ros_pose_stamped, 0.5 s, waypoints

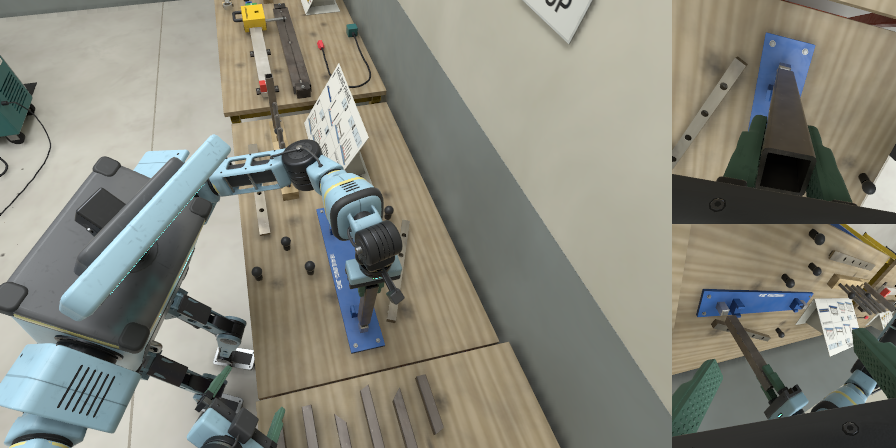R 411 -193 380, -3 76 -65, -85 32 42, 110. L 582 95 278, 0 1 -100, -91 -42 0, 30. Base. Camera 578 -290 1088, -11 56 -82, 98 20 0
right_pose: {position: {x: 0.4114, y: -0.1934, z: 0.3795}, orientation: {x: -0.447, y: 0.789, z: 0.375, w: 0.191}}
right_gripper: {position: 0.1100}
left_pose: {position: {x: 0.5821, y: 0.0951, z: 0.2784}, orientation: {x: -0.841, y: 0.541, z: 0.002, w: 0.002}}
left_gripper: {position: 0.0299}
base: {forward: 0.0000, left: 0.0000, turn_left: 0.000}

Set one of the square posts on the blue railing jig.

right_pose: {position: {x: 0.4109, y: -0.1934, z: 0.3791}, orientation: {x: -0.447, y: 0.789, z: 0.375, w: 0.191}}
left_pose: {position: {x: 0.5809, y: 0.0926, z: 0.2645}, orientation: {x: -0.841, y: 0.541, z: -0.002, w: 0.002}}
left_gripper: {position: 0.0001}
base: {forward: 0.0001, left: 0.0002, turn_left: 0.000}
